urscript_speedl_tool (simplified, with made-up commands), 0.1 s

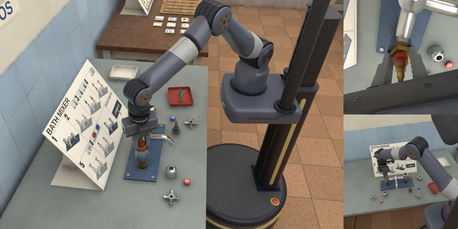R -89 785 732, 0 100 0, 91 0 41, 29. Base. Camera 1732, 1 66 75, 100 -2 0

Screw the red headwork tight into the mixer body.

speedl(in_tool([0.000, -0.001, 0.000, -0.08, 0.01, 0.66]), a=5)
rq_move(255)
set_base([0.000, 0.000, 0.00])
